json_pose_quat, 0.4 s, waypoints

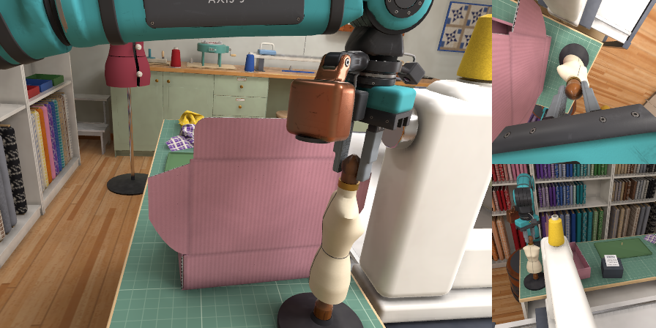R 699 -1 305, 0 0 -100, 58 -81 0, 28. Camera 472 -449 487, 15 92 -37, 99 -13 8
{"arm": {"position": [0.699, -0.001, 0.305], "rotation": [0.000, -0.952, -0.306, -0.001], "gripper": 0.028}}

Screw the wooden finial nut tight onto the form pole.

{"arm": {"position": [0.700, -0.001, 0.304], "rotation": [-0.001, -0.953, -0.302, -0.001], "gripper": 0.047}}
